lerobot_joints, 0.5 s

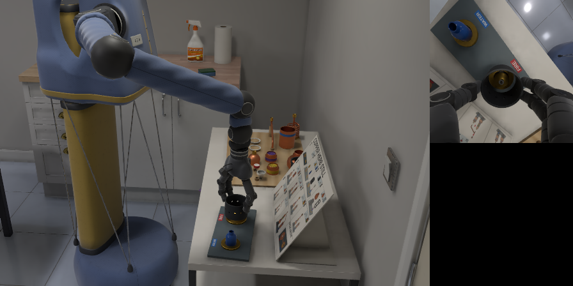R joints 101 56 -124 100 -65 2 -15, 724 -466 88, 0 0 -100, -84 54 0, 73, tips 0 -48 176, 15 47 178, -15 47 178. Torso joints 780. Base. Camera 1087 -1845 994, -28 86 -43, 95 32 2
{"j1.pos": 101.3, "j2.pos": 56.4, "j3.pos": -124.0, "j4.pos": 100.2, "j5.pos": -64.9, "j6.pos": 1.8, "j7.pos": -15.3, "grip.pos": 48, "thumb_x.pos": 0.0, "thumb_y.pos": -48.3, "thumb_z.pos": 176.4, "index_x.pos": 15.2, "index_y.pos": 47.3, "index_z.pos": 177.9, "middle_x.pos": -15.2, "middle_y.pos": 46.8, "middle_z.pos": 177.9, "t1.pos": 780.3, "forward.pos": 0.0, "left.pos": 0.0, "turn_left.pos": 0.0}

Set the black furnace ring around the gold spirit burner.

{"j1.pos": 101.0, "j2.pos": 56.4, "j3.pos": -123.9, "j4.pos": 100.1, "j5.pos": -64.6, "j6.pos": 1.5, "j7.pos": -15.3, "grip.pos": 38, "thumb_x.pos": 0.0, "thumb_y.pos": -28.7, "thumb_z.pos": 173.3, "index_x.pos": 15.2, "index_y.pos": 32.4, "index_z.pos": 175.7, "middle_x.pos": -15.2, "middle_y.pos": 31.9, "middle_z.pos": 175.9, "t1.pos": 780.6, "forward.pos": 0.0, "left.pos": 0.1, "turn_left.pos": 0.0}
